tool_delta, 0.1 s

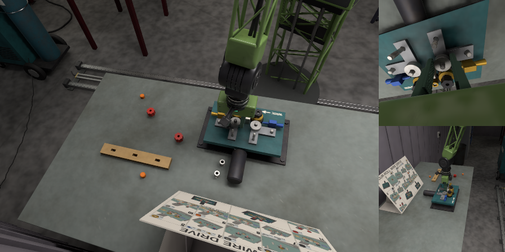R 83 730 463, 0 100 1, -96 0 28, 34. Base. Camera 1648, -8 84 54, 100 10 0

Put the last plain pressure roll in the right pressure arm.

R500501501500500500515 B500500500
